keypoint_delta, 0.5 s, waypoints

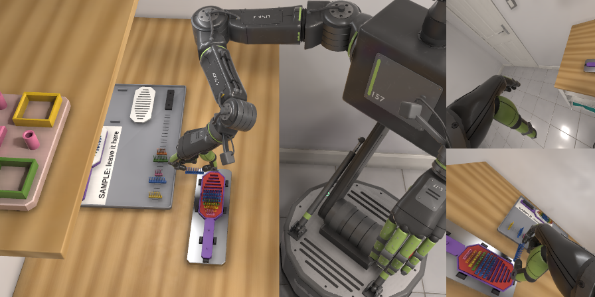R -83 1013 720, -1 100 -1, -100 -1 5, 23, tips 16 20 107, 16 73 107, 6 43 69, -10 41 62, -22 40 56. L 278 736 392, 0 100 0, 70 0 71, 96, tips 15 12 123, 21 -106 124, 4 -106 125, -13 -107 122, -28 -104 102. Base. Camera 1087, -1 79 61, 100 1 0

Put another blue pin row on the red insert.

R544515473496500501505500500t500501500i500498499m500500500r500500501l500500500 L501500500499499501499499501 B500500500
